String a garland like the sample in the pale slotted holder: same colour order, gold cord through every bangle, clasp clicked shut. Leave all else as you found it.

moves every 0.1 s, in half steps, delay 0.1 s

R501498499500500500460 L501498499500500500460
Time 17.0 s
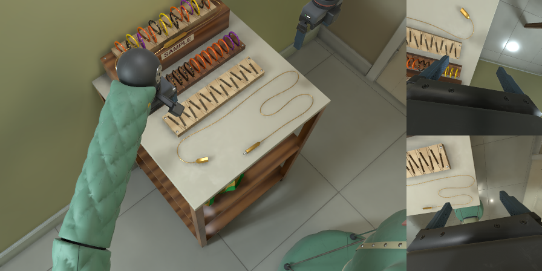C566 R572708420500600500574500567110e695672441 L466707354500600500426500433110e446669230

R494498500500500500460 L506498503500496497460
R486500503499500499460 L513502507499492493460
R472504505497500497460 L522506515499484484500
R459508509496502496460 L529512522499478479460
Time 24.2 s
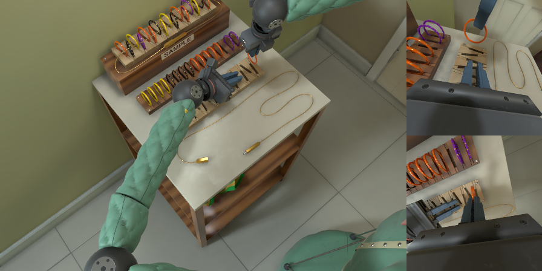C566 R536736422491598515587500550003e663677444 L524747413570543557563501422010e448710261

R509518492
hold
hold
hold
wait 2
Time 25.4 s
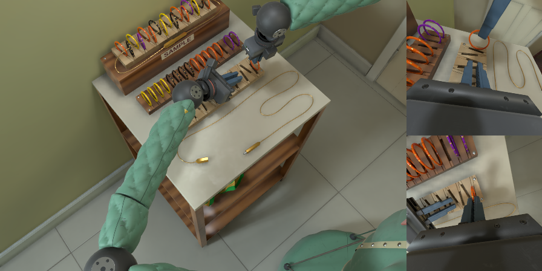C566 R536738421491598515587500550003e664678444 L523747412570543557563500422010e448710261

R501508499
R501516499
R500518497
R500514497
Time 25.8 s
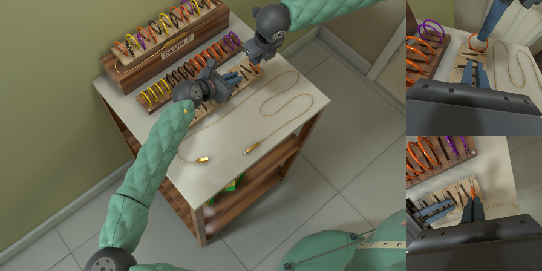C566 R536741421491598515587500550003e664679444 L523747412570543557563500422010e448710261

hold
R501498499
hold
hold
R500498497500500500510
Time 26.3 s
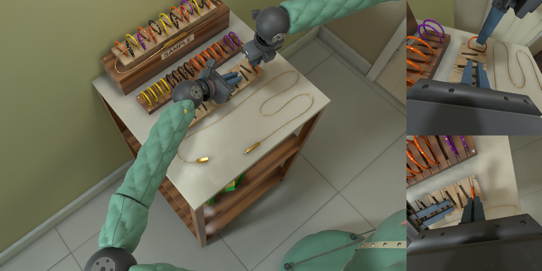C566 R536742421491598515587500550003e664680444 L523747412570543557563501422010e448710261

R500498497500500500508
hold
hold
R501494499
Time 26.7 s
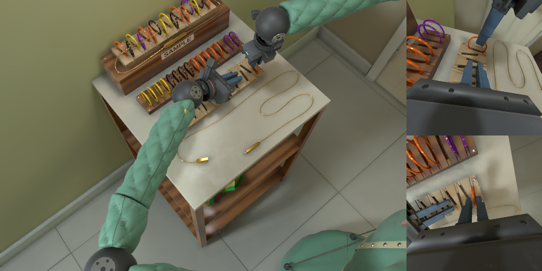C566 R536743421491598515587500550011e663680444 L523747413570543557563500422010e448710261

R501480499
R497468500499500499500
R481474512492496494500e468496498
R461486526483492488500e448502498
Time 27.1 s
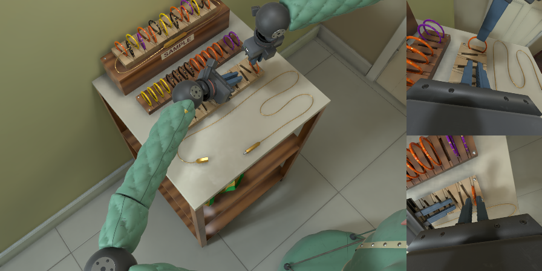C566 R535738422493599513586500551011e662678444 L523747412570543557563501422010e448710261

R446492539476490484500e427510496
R437492544473488481500
R436490543473488481500
R434488539473488481500
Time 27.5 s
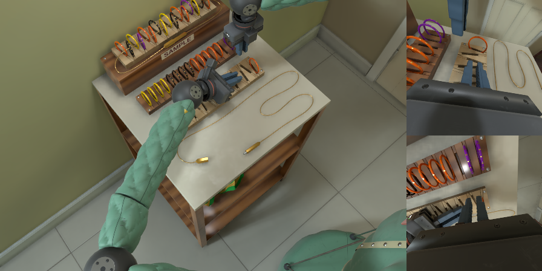C566 R522737431506600493581499558011e646680442 L523747413570543557563500422010e448710261

R432490524476490484500
R426492507480492488500e382514470
R417496483490496493500
R411500463497498497500
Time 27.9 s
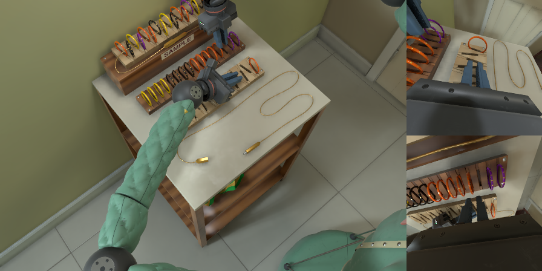C566 R508736435516597480578500562011e630682439 L523747413570543557563500422010e448710261

R410502450
R413504445e396514456
R423504449e407512456
R441502459e423508461
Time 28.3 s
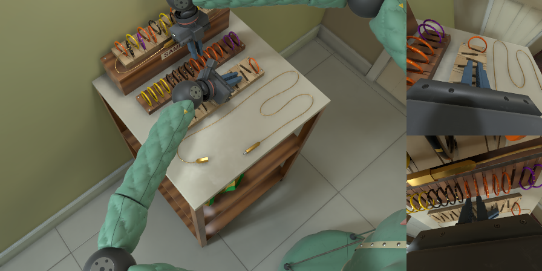C566 R487737423517596480578500563011e606683429 L523747412570543557563501422010e448710261

R466504477e448512472
R490500493e472512485
R503500500e485516493 L504496501500500500500
hold
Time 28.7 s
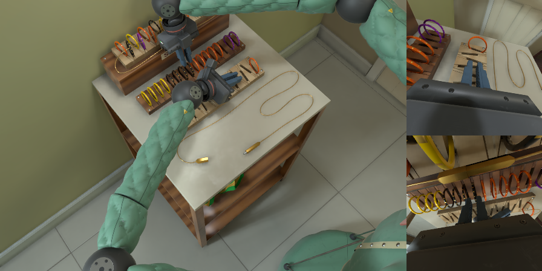C566 R483739420517597480578500563011e601683426 L523747412570543557563500422010e448710261

hold
hold
hold
R506496500
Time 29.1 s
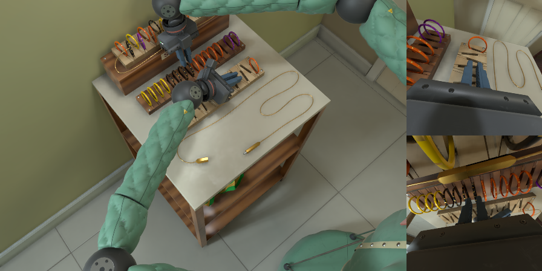C566 R482739420517597480578500563011e601683426 L523747412570543557563500422010e448710261

R507496502 L506498500
hold
L504496501
hold
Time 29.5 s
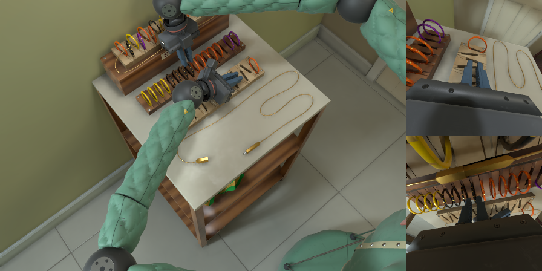C566 R483739420516597480578500563011e602683427 L523747413570543557563500422010e448710261

hold
R503506500
R504516501
R504518501
R503512500
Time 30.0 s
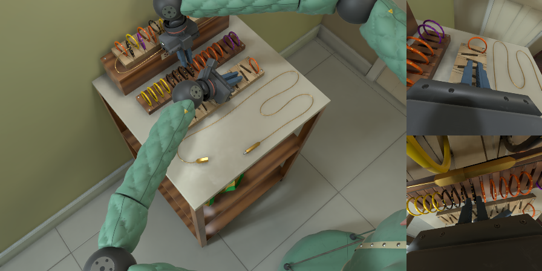C566 R483741420517597480578500563011e602685427 L523747413570543557563500422010e448710261

R503506497
R503500497
hold
hold
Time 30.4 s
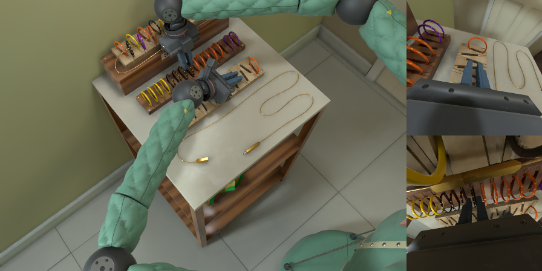C566 R483743420516597480578500563011e602685427 L523747413570543557563500422010e448710261

R503496500500500500489
hold
hold
hold
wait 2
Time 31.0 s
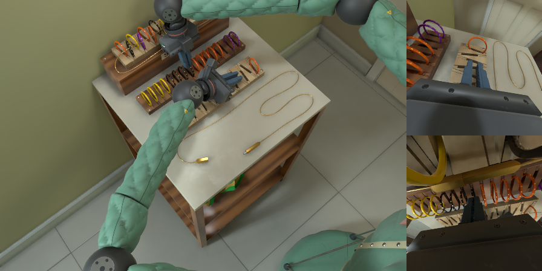C566 R483743420517597480578500563003e602685427 L523747413570543557563500422010e448710261

R503488500
R503468500
R507442496
R517420492e497468494
R540422506
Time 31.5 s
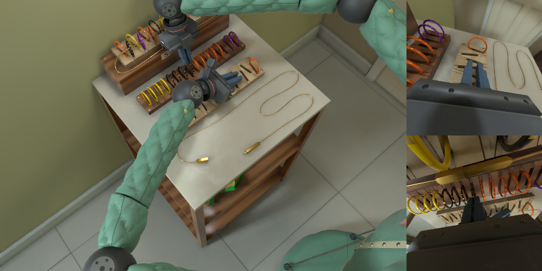C566 R484735420517597480578500563003e603680427 L523747413570543557563500422010e448710261

R565444532
R587474552
R595494552e574508534
R600502534501496501500e583508534
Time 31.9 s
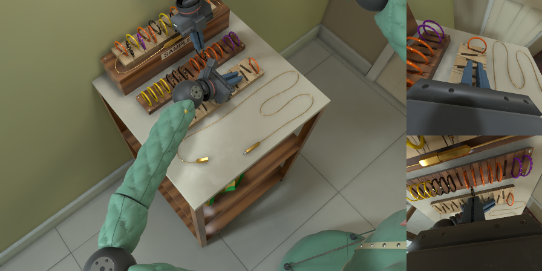C566 R498725427516597480578500563003e619677434 L524747413570543557563500422010e448710261

R605504507506488506500e593506533
R605514482507480507500e596514530
R600522468508478509500e587516524
R580536462506482506500
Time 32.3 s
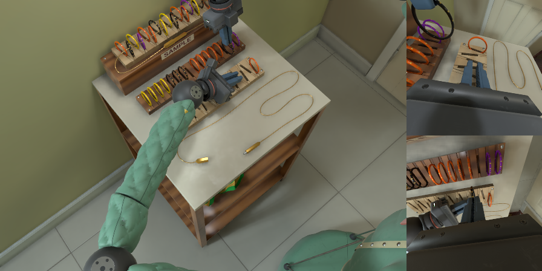C566 R519728428514598486571501570003e642677441 L524747413570543557563500422010e448710261

R553550468
R526550481
R509530489
R501508496
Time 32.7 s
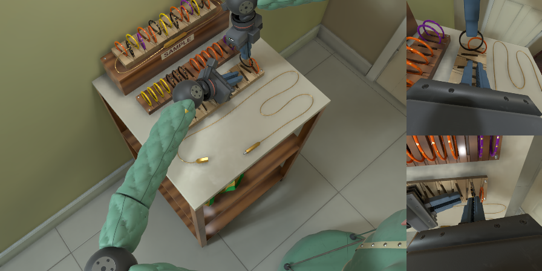C566 R529738423513598488567500574003e648682443 L524747413570543557563500422010e448710261

hold
hold
hold
R501498499
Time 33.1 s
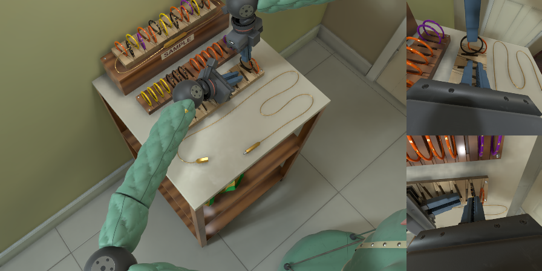C566 R529738423513598488567501574003e648682443 L524747413570543557563500422010e448710261

hold
hold
R499498496 L500498497
hold
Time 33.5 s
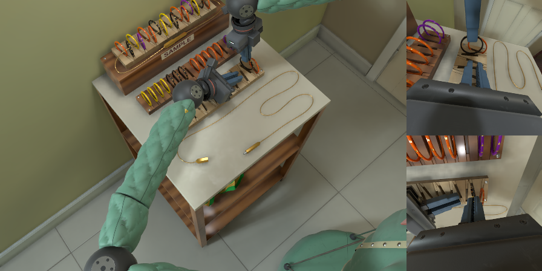C566 R529739422513598488567501574003e648682443 L524747413570543557563500422010e448710261

L500496497
hold
hold
R503498500
R503500500
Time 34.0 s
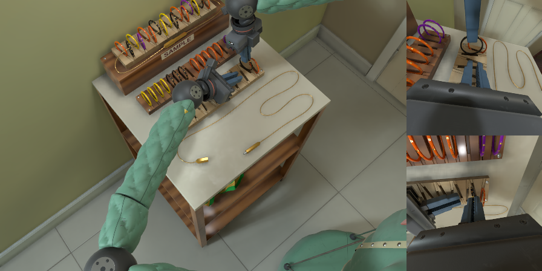C566 R529739422513598488567501574003e648682443 L523747413570543557563500422010e448710261

R503508500
R501514499
R501516499
R501512499
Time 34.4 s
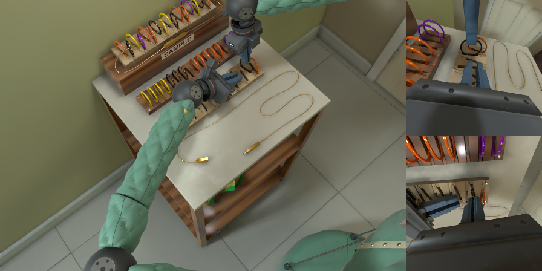C566 R529742422513598488567501574003e648684443 L523747413570543557563500422010e448710261

hold
hold
hold
R501500499501500499510
R501500499501500499508
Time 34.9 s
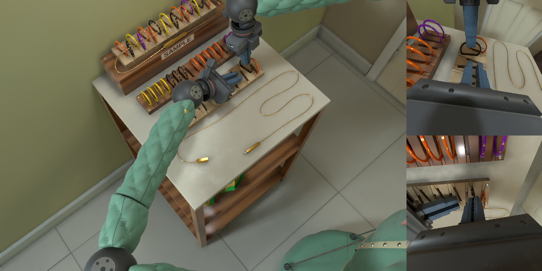C566 R529742422513598488567500574003e648684443 L523747413570543557563500422010e448710261

hold
hold
R500488497
R500472497e486490497
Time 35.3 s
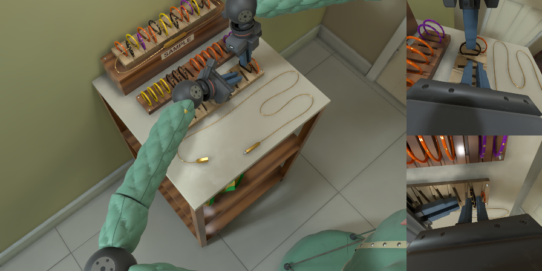C566 R529742422513598488567500574011e648684443 L523747413570543557563500422010e448710261

R502468487500494503500
R505476468500484503500
R508486448500474503500
R508488436501466504500
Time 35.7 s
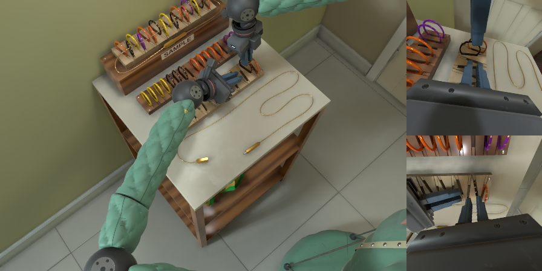C566 R530738416513599490559501581011e648682443 L523747413570543557563500422010e448710261

R508492434500464506500
R508494431500462506500e480502497
R507496432500462506515
R507498435500464506500
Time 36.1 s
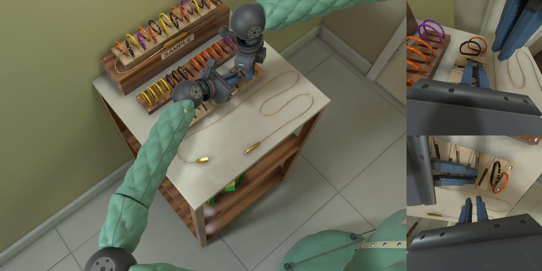C566 R531737403511599494534502594011e646681443 L523747413570543557563500422010e448710261

R507504438499464504500
R507506444500464503500
R508508445501464504500
R508510445500464506500e480510497
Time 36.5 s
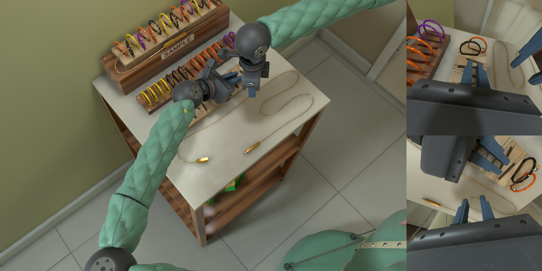C566 R533739390509600497508503600026e643683442 L523747413570543557563500422010e448710261

R507512446499464504500
R505514445499462504500
R507516444500462506500
R508516445500464506500
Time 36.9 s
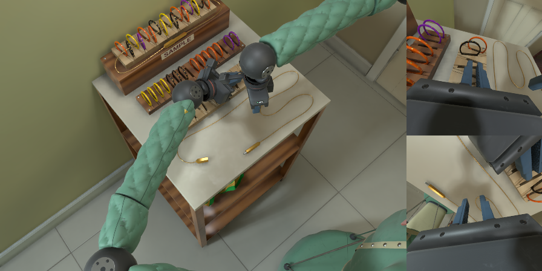C566 R534742379506600498480503598026e640684442 L523747413570543557563500422010e448710261

R508514445500464506500
R507514444500464506500
R507514444500464506500e470514492
R505514445500464503500e473510495
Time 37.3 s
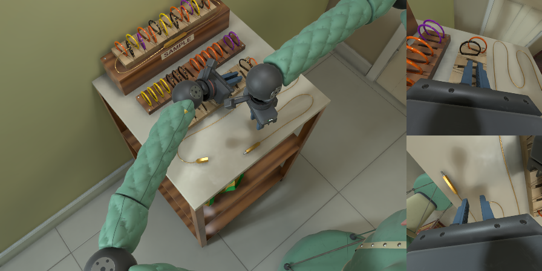C566 R535745368503600500457501590026e637686441 L523747413570543557563500422010e448710261

R506512449500466503500
R506512455499470504500
R505510468499478504500
R503508486
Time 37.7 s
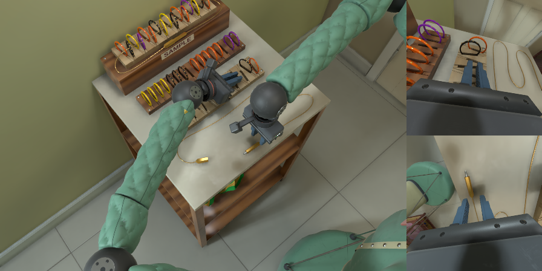C566 R536749358500600500436500577026e631688440 L523747412570543557563500422010e448710261

R501504496
hold
hold
R503498500
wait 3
R503496500 L503498500
hold
